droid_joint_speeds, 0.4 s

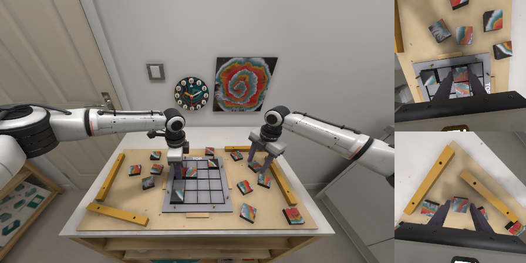R joints 75 42 -80 78 79 -88 -85, 541 -273 878, 0 0 -100, -85 -52 0, 62. L joints 92 19 -106 83 94 -76 -27, 499 75 888, 0 0 -100, 100 1 0, 45. Torso joints 388. Base. Head 0 38. Camera 156 0 1370, 79 0 -61, 0 -100 0

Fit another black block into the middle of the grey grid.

[-0.01, 0.00, 0.00, 0.00, 0.00, 0.01, 0.00, 0.52, -0.01, 0.00, 0.00, -0.01, -0.01, 0.01, 0.00, 0.71, 0.000, 0.000, 0.000, 0.000, 0.00, 0.00]
